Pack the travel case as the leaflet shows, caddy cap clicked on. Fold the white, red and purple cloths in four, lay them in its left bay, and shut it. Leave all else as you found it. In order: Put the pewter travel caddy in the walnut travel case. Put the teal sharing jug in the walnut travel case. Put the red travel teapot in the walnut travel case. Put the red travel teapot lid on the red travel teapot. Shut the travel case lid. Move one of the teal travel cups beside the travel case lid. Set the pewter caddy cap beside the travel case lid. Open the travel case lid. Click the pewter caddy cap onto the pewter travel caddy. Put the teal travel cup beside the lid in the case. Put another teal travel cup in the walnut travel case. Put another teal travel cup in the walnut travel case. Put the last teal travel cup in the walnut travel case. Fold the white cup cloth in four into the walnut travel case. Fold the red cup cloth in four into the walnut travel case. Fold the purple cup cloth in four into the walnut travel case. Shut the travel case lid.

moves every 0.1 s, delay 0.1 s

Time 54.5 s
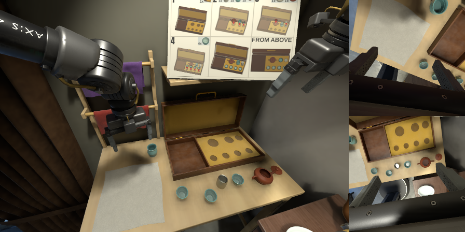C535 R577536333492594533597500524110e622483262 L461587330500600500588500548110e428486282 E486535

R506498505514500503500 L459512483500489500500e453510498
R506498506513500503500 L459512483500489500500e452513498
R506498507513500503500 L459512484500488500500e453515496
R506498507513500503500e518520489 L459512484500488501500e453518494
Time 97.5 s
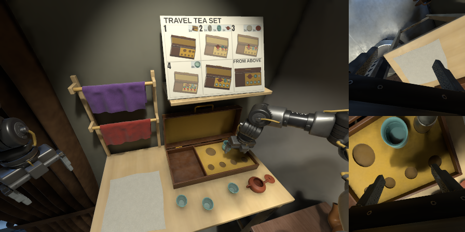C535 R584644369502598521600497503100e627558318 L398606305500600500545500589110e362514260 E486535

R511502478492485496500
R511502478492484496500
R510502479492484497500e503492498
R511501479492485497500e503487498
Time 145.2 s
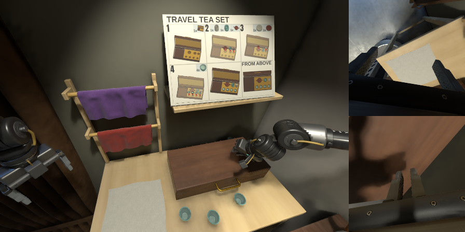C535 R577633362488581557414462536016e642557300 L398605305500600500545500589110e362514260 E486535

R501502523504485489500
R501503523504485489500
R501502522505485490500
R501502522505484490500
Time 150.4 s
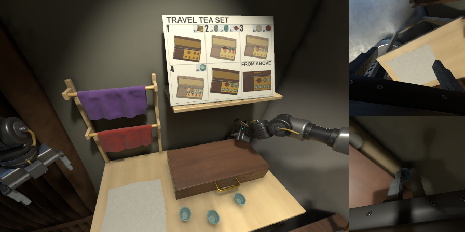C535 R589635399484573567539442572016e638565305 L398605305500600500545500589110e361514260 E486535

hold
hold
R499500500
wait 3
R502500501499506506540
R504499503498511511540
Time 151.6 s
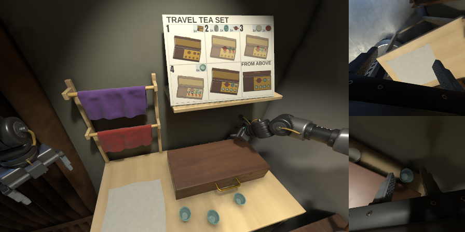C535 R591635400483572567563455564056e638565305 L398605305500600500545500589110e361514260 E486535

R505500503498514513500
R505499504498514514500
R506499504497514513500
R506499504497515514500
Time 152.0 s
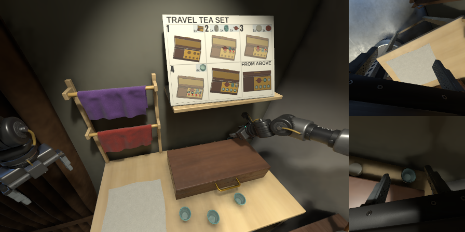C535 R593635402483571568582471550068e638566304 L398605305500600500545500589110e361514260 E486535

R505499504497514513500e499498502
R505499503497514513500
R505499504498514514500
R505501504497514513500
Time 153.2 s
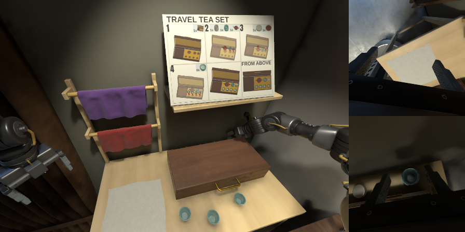C535 R596644408485579560597500523068e631569312 L398605305500600500545500589110e361514260 E486535

hold
hold
hold
R500505501496500499500
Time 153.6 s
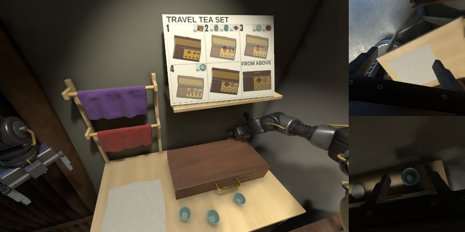C535 R596645408486579560597500523068e630570313 L398605305500600500545500589110e361514260 E486535

R499511502491500498500
R499514502489500497500
R499514502489500497500
R500514501488500497500
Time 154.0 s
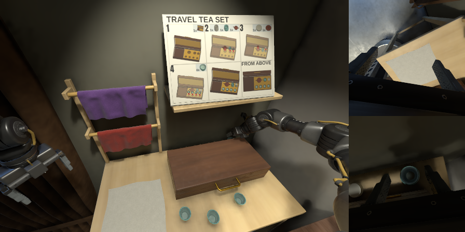C535 R596649409488585551597500523068e626570318 L398605305500600500545500589110e361514260 E486535

R500513501489500497500
R500512501490500497500
R500511500491500497500
R500511499492500498500
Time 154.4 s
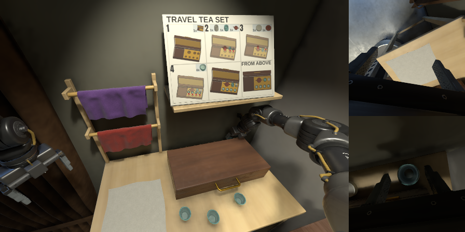C535 R596655410491592537597500523068e615571326 L398605305500600500545500589110e361514260 E486535

R500510500492500498500
R500511500492500498500
R499510500492500498500
R500510499492500498500
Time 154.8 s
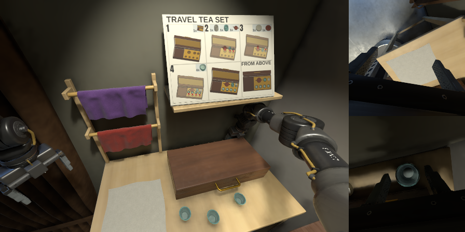C535 R596659410493596526597500523068e604572332 L398605305500600500545500589110e361514260 E486535

R499509499493501498500
R499511498494501498500e458507513
R500507500495500498500e463507509
R501501501e476505505
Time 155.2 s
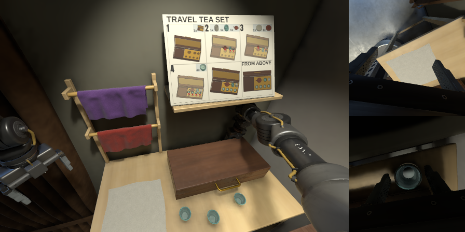C535 R595663409496598517597500523068e587575339 L398605305500600500545500589110e362514260 E486535

Re489503502
R501500500
hold
hold
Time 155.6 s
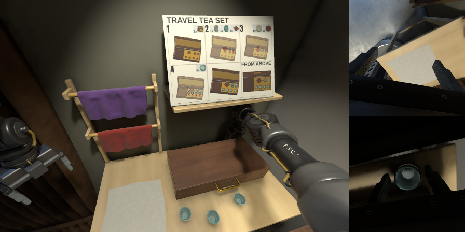C535 R596663409496599516597500523068e581577340 L398605305500600500545500589110e361514260 E486535

hold
R500500499500500500497
hold
hold
R500500500
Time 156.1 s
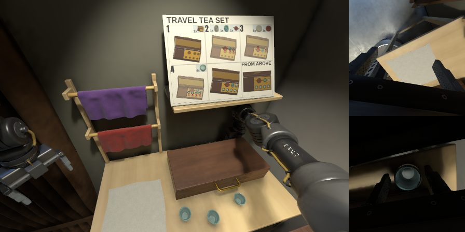C535 R596663409496599516597500523067e581576340 L398605305500600500545500589110e362514260 E486535

R500500500500500500497
hold
R500500500500500500497
hold
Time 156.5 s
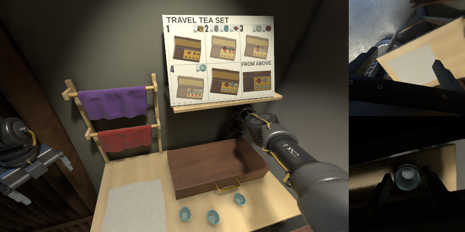C535 R596663409496599516597500523062e581576340 L398605305500600500545500589110e361514260 E486535

R500500500500500500497
hold
R500499500500500500497
hold
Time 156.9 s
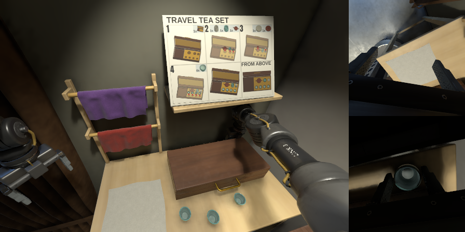C535 R596664409496599516597500523056e581577340 L398605305500600500545500589110e361514260 E486535

R500500500500500500497
hold
R500500500500500500497
hold
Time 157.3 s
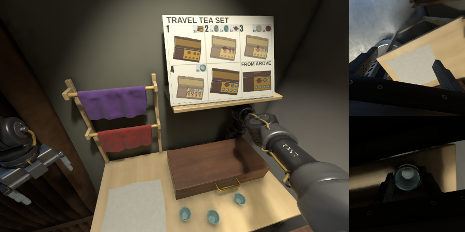C535 R596664410496599515597500523050e581577340 L398605305500600500545500589110e361514260 E486535

R500499500500500500497
hold
hold
R500500499
hold
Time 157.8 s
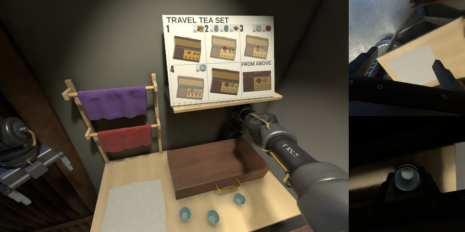C535 R596663410496599515597500523047e581577340 L398605305500600500545500589110e361514260 E486535

hold
hold
R500501498501500501500e519493497
R500496499504500501500e538488492
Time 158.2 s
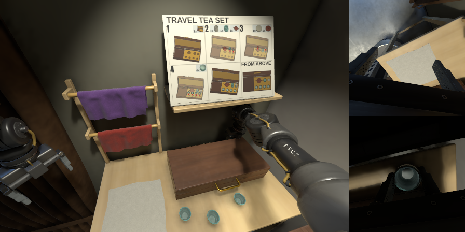C535 R596664409496599515597500523047e581576340 L398605305500600500545500589110e361514260 E486535

R501492500506500501500e545489488
R501488502507500501500e542492486
R500489500507500502500
R499488500508500502500
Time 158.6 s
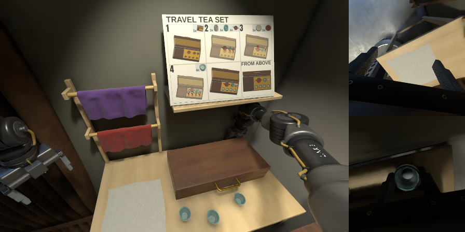C535 R595660409495597524597499523047e596572336 L398605305500600500545500589110e361514260 E486535

R500489500508500502500
R500489500508500503500
R500489500508500503500
R500489500508500502500
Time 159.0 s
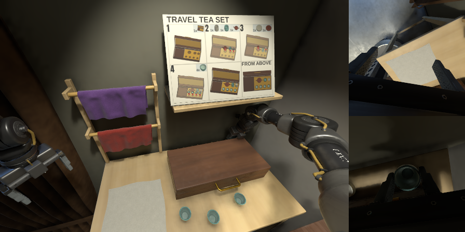C535 R596656409492594534597500523047e611570329 L398605305500600500545500589110e362514260 E486535

R500488499509500502500
R500487498510500503500
R500486498511500503500
R501486498512499503500
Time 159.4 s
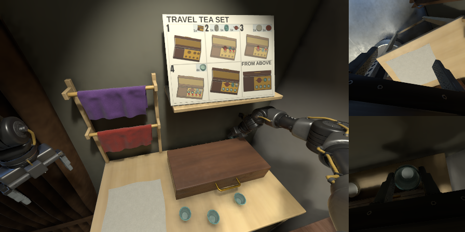C535 R596651409489588546597500523047e621570322 L398605305500600500545500589110e362514260 E486535

R501486498511499503500
R501485498511500503500
R500484496509500502500
R501483494507500502500
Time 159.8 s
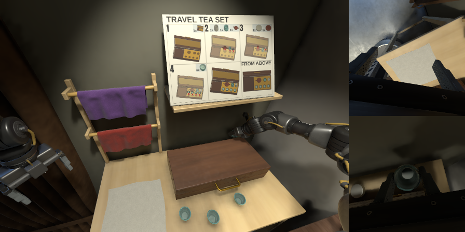C535 R596645408486579559597500523047e629569314 L398605305500600500545500589110e361514260 E486535

R501482493506500502500
R502483492506500501500
R502483493506500501500
R502483491504500501500
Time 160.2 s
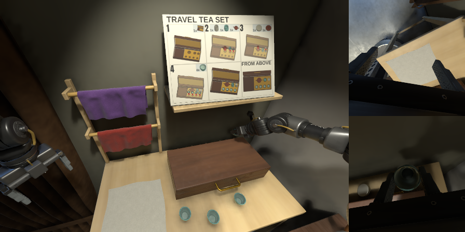C535 R597638405485574566597500523047e635568308 L398605305500600500545500589110e361514260 E486535

R500487478498500500500
R500493464492500499500
R500496456489500498500
R500497456488500497500
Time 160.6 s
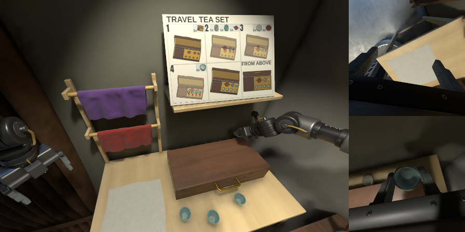C535 R597633395485576563597500522047e640564302 L398605305500600500545500589110e361514260 E486535

R499496455488499497500
R500497456487499497500
R500499457488500497500
R501500459489500497500
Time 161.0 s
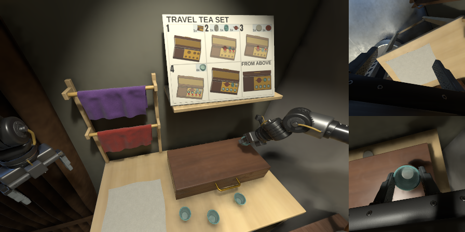C535 R597632377488586550597500523047e644561297 L398605305500600500545500589110e361514260 E486535

R501501459489500498500
R502501460489500498500
R502502460490500498500
R502502460490500498500
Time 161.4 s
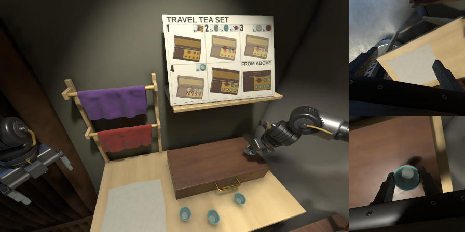C535 R597632361491592537597500523047e646559293 L398605305500600500545500589110e361514260 E486535

R501501460490500498500
R501502460490500497500
R501508459491500498500
R502515459492500498500
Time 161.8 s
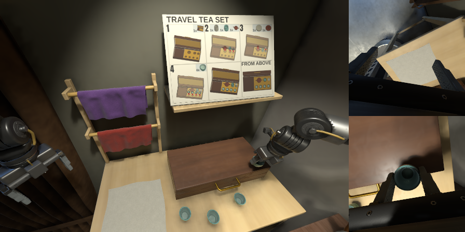C535 R598633344495597525597499523047e647558290 L398605305500600500545500589110e361514260 E486535

R502519459492500499500
R501519461493500499500
R501520473
R500522486
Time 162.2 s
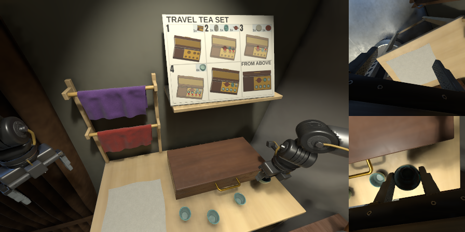C535 R598640328496599516597500523047e649558285 L398605305500600500545500589110e361514260 E486535

R501524494
R501524496
R501524495
R500524495
